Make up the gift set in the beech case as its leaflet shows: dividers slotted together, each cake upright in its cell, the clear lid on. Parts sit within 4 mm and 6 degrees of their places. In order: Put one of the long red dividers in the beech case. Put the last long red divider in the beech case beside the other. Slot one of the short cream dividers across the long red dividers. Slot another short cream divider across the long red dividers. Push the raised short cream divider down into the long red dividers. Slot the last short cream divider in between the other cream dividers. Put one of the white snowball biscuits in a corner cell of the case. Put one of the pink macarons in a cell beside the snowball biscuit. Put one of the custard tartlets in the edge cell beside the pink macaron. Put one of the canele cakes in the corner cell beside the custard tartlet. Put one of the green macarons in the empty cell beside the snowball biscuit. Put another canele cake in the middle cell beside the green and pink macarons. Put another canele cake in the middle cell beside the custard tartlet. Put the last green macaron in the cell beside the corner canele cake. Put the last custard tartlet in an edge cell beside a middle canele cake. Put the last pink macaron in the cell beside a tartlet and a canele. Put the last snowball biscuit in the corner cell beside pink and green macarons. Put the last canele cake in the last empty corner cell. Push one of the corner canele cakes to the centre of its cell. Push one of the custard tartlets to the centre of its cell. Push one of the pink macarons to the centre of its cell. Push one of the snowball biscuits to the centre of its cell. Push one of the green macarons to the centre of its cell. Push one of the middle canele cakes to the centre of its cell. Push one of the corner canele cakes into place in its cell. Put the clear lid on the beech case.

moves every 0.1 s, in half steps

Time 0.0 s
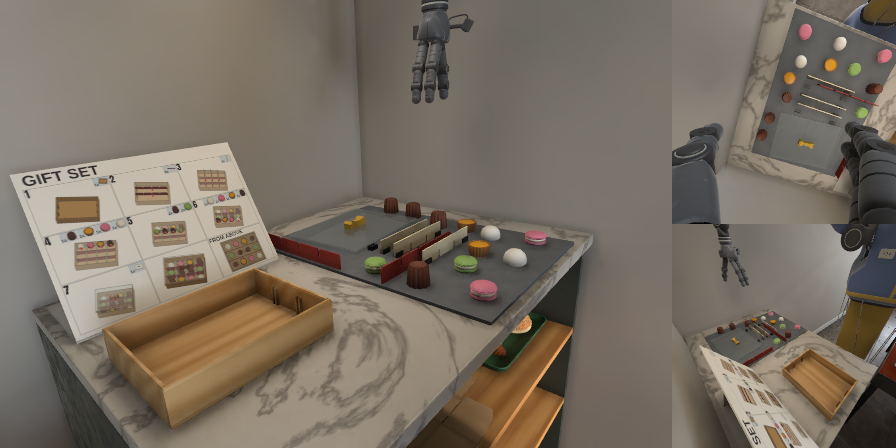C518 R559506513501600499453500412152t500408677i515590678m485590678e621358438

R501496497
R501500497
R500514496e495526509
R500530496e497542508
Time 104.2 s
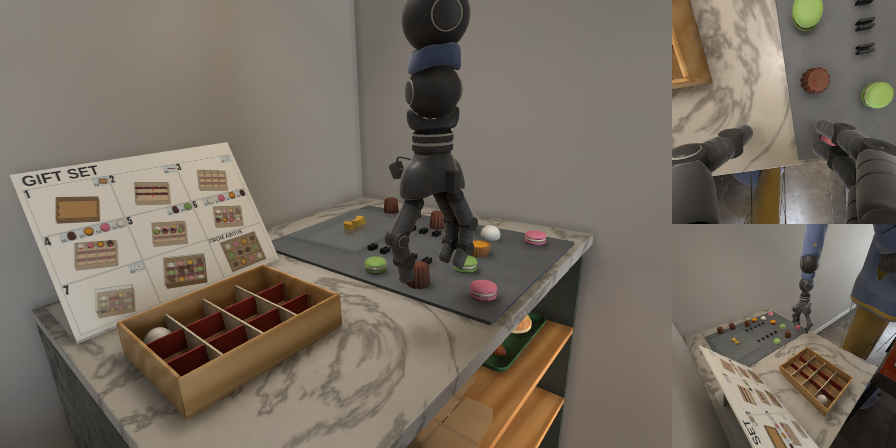C518 R537569406499600500583500555080t500448676i515551678m485550678e548373392

R617504520e514508511
R605502519501504497500e512512512
R576500514
R548500507
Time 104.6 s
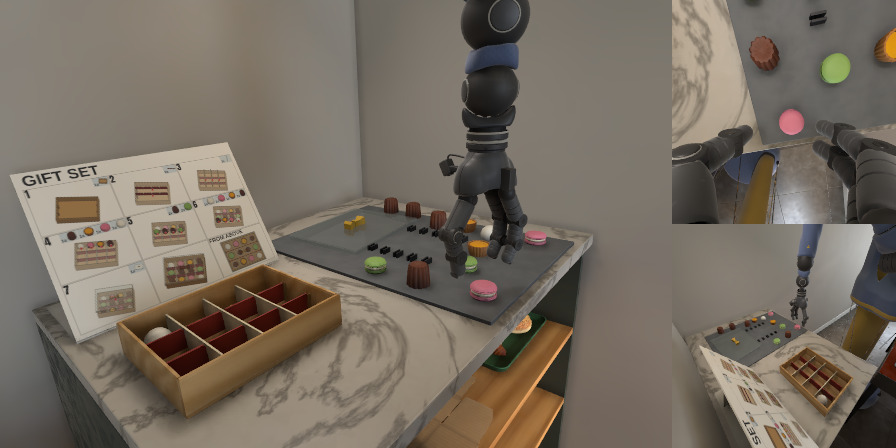C518 R557570410500600500585500553080t500448676i515551678m485550678e553374393

R523498502
hold
R499498498
hold
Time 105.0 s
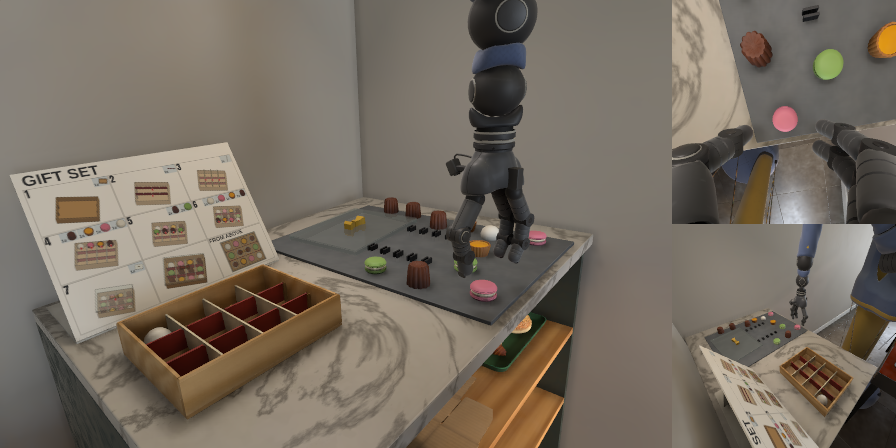C518 R559570410500600500585500553080t500448676i515551678m485550678e554374393

hold
hold
R498498496
R496498497
hold
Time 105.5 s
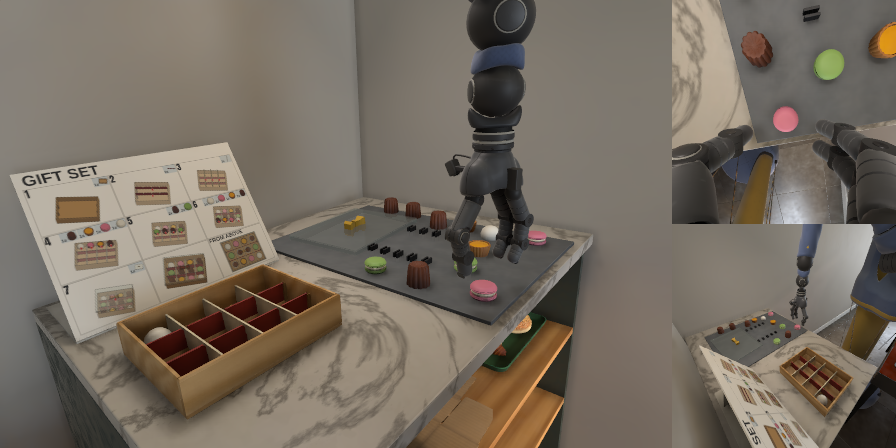C518 R558570410500600500585500553080t500448676i515551678m485550678e553374393

hold
hold
R502510499500502500500t500509500i500492500m500492500
R502522499t500512500i500488500m500488500
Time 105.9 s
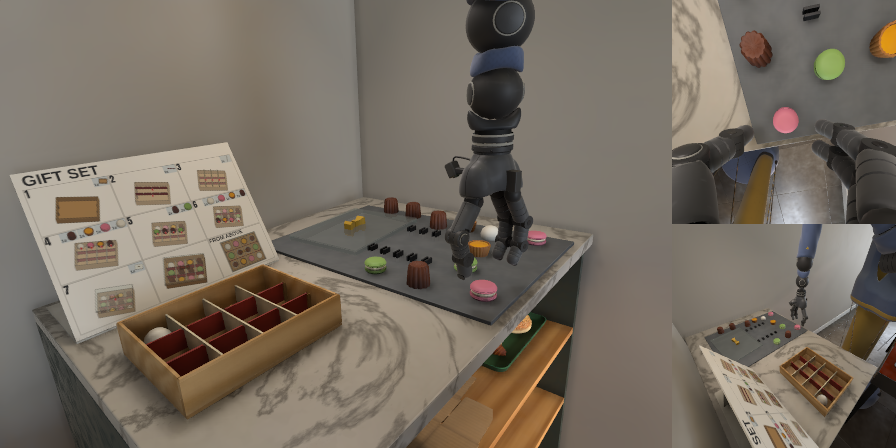C518 R558572410500600500585500553073t500451676i515548678m485547678e553375394

R502530499t500512500i500488500m500488500
R501532497501502502500t500502500i500498500m500498500
R501538497t500509499i500493499m500493499
R502542499t500502500i500498500m500498500
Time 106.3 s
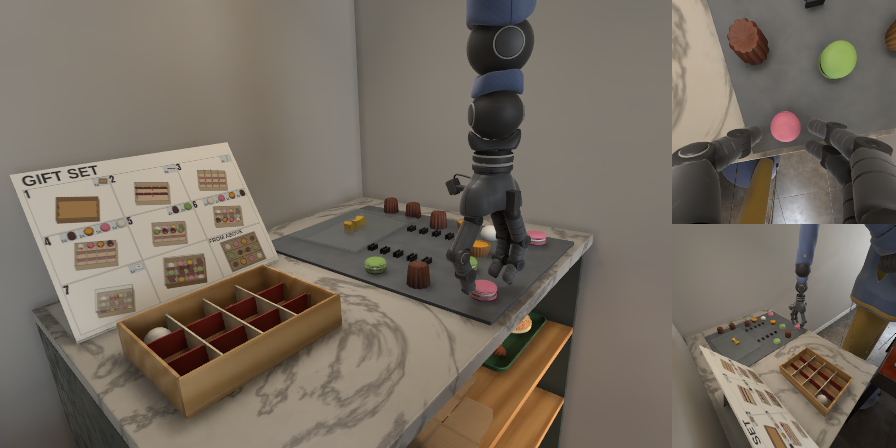C518 R558580410500600500585500552054t500461676i515539678m485538678e554382400

R501540497t500509499i500492499m500492499
R499532498t500499500i500499500m500499500
R499516498
Rt500497501m500503501
